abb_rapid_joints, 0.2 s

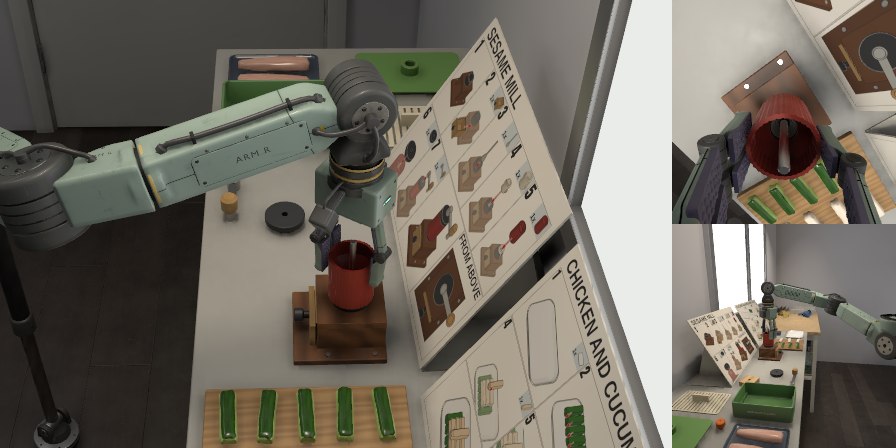R joints 30 108 -83 72 105 -102 -41, 813 79 126, 0 0 -100, 100 -9 0, 58. Torso joints 556. Base. Camera 1185 -740 1006, -32 67 -67, 89 45 2
MoveAbsJ [30.1,107.7,-82.8,71.9,104.7,-102.2,-40.6], vmax, fine, tool0;
g_MoveTo 57.8;
Set_torso [555.9];
Set_base [0.0,0.0,0.0];

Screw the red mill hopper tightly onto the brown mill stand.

MoveAbsJ [30.4,108.9,-84.5,72.3,106.3,-100.5,-11.7], vmax, fine, tool0;
g_MoveTo 52.7;
